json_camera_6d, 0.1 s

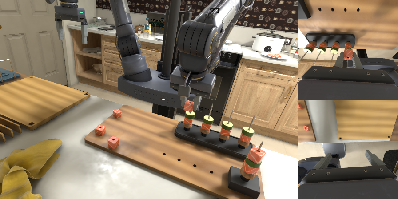R -324 -258 769, -9 88 47, -94 -24 26, 110. L 126 14 564, 10 65 75, -88 -29 37, 26. Base. Camera 421, 9 -88 -46
{"right": {"position": [-0.324, -0.258, 0.769], "rotation": [-0.342, 0.412, -0.845, -0.935, -0.236, 0.264], "gripper": 0.110}, "left": {"position": [0.126, 0.014, 0.564], "rotation": [-0.462, 0.698, -0.547, -0.881, -0.292, 0.372], "gripper": 0.026}, "base": [0.000, 0.000, 0.000]}

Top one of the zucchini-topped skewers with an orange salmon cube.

{"right": {"position": [-0.325, -0.258, 0.769], "rotation": [-0.342, 0.412, -0.845, -0.935, -0.238, 0.263], "gripper": 0.110}, "left": {"position": [0.177, 0.007, 0.550], "rotation": [-0.448, 0.704, -0.552, -0.889, -0.284, 0.359], "gripper": 0.025}, "base": [0.000, 0.000, 0.000]}
